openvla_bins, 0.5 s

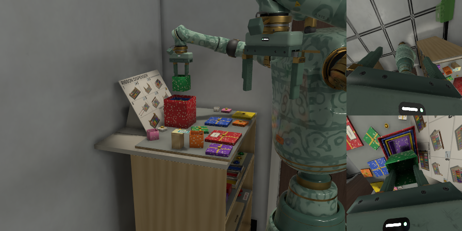R 41 -201 1561, 2 96 28, -89 -11 44, 48. L 210 -58 664, 2 96 27, -60 -20 77, 110. Base. Camera 502, -3 -96 -28

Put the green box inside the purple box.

121 148 114 128 123 127 119 128 128 128 128 128 128 255 128 128 128
